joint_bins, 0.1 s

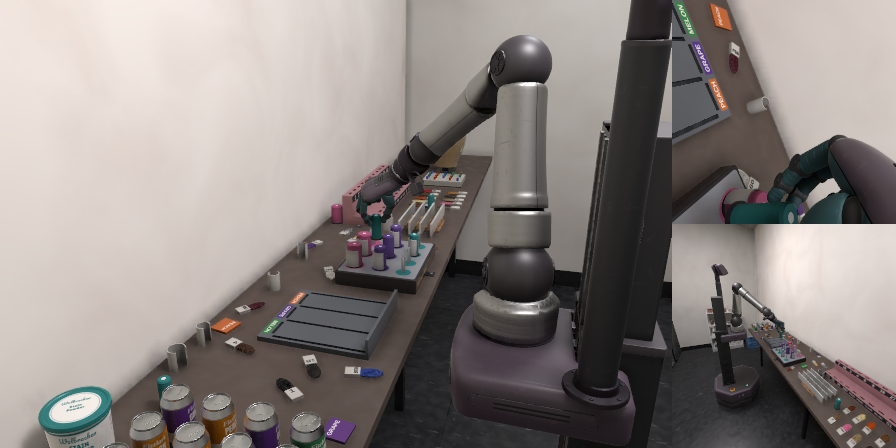R joints 77 18 26 107 44 31 -114, 413 -361 199, 13 -40 -91, 95 30 0, 18, tips 15 29 124, 24 62 125, 6 61 125, -10 42 56, -22 41 51. Torso joints 561. Base. Camera 55 900 642, 33 -89 -33, -94 -34 -3

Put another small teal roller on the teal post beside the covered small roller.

130 133 123 123 127 126 132 7 128 128 128 128 128 128 128 128 128 128 128 128 128 128 128 128 128 128 128
